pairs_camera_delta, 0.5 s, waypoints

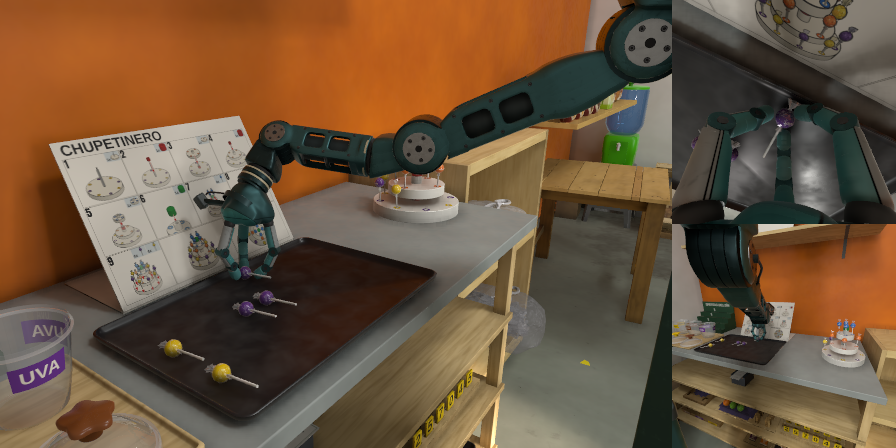R -166 84 966, -6 97 23, 67 -13 73, 29, tips 0 -23 152, 20 11 152, -20 11 152. Base. Camera 1237, -1 -94 -33

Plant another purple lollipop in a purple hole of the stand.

position x=+0 y=+0 z=+0 grip=-23 thumb thumb_x=+0 thumb_y=+5 thumb_z=+0 index index_x=-4 index_y=-2 index_z=+0 middle middle_x=+8 middle_y=-5 middle_z=+0 | base forward=+0 left=+0 turn_left=+0.0
